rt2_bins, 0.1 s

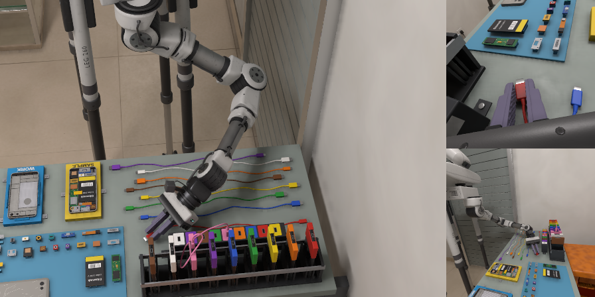R 698 -103 25, 24 -82 -51, -96 -28 0, 15. Base. Camera 1721 -283 1624, -60 22 -77, 31 95 3

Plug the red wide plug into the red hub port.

0 128 128 146 128 128 128 237 128 128 128
